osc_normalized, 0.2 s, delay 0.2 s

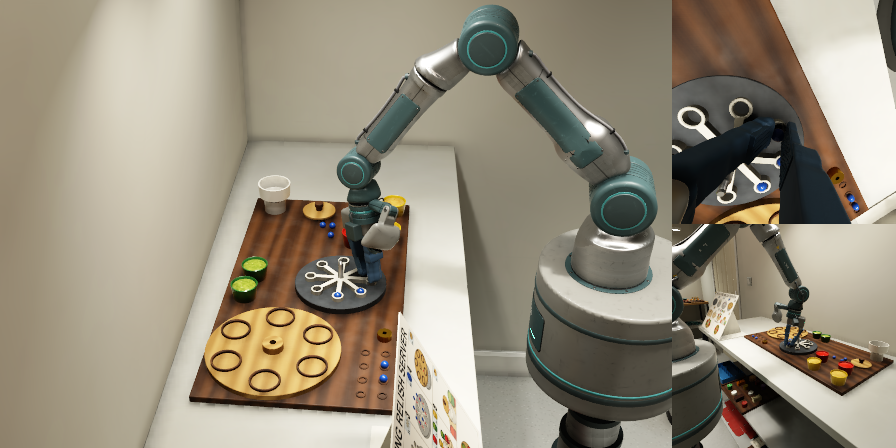R 516 -20 917, -15 14 -98, -67 71 20, 13. Base. Camera 414 1546 2026, 10 -84 -53, -99 -11 0

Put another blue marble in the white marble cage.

[0.000, 0.000, 0.000, 0.000, 0.000, 0.000, 0.48, 0.000, 0.000, 0.000]
